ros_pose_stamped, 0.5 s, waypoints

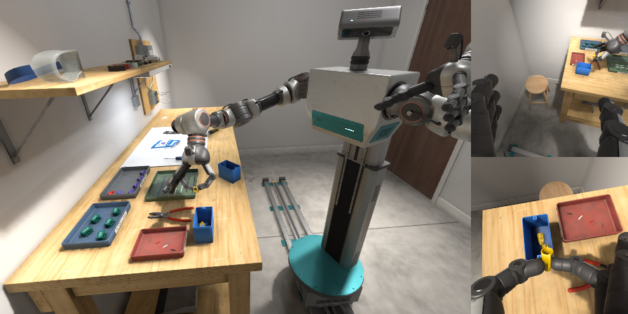R 753 14 129, 26 50 -82, 88 -47 -1, 6, tips 0 -15 128, 23 91 139, 0 9 131, -23 85 142. L 353 365 415, 86 -12 -50, -19 -98 -9, 126, tips 0 76 145, 23 -74 147, 0 -74 147, -23 -74 147. Base. Camera 908 616 543, -40 -80 -44, -89 46 -2
right_pose: {position: {x: 0.7531, y: 0.0140, z: 0.1293}, orientation: {x: -0.820, y: -0.489, z: -0.254, w: 0.155}}
right_gripper: {position: 0.0058}
right_thumb: {thumb_x: 0.0000, thumb_y: -0.0146, thumb_z: 0.1283}
right_index: {index_x: 0.0230, index_y: 0.0912, index_z: 0.1386}
right_middle: {middle_x: 0.0000, middle_y: 0.0089, middle_z: 0.1312}
right_ring: {ring_x: -0.0230, ring_y: 0.0855, ring_z: 0.1416}
left_pose: {position: {x: 0.3528, y: 0.3649, z: 0.4146}, orientation: {x: 0.859, y: -0.105, z: 0.501, w: 0.008}}
left_gripper: {position: 0.1261}
left_thumb: {thumb_x: 0.0000, thumb_y: 0.0758, thumb_z: 0.1449}
left_index: {index_x: 0.0230, index_y: -0.0741, index_z: 0.1465}
left_middle: {middle_x: 0.0000, middle_y: -0.0741, middle_z: 0.1465}
left_ring: {ring_x: -0.0230, ring_y: -0.0741, ring_z: 0.1465}
base: {forward: 0.0000, left: 0.0000, turn_left: 0.000}

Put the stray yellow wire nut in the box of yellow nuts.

right_pose: {position: {x: 0.7744, y: 0.0796, z: 0.1196}, orientation: {x: -0.779, y: -0.550, z: -0.245, w: 0.172}}
right_gripper: {position: 0.0000}
right_thumb: {thumb_x: 0.0000, thumb_y: -0.0116, thumb_z: 0.1265}
right_index: {index_x: 0.0230, index_y: 0.0924, index_z: 0.1380}
right_middle: {middle_x: 0.0000, middle_y: 0.0038, middle_z: 0.1286}
right_ring: {ring_x: -0.0230, ring_y: 0.0830, ring_z: 0.1428}
left_pose: {position: {x: 0.3534, y: 0.3650, z: 0.4146}, orientation: {x: 0.859, y: -0.106, z: 0.501, w: 0.008}}
base: {forward: -0.0001, left: 0.0000, turn_left: 0.000}
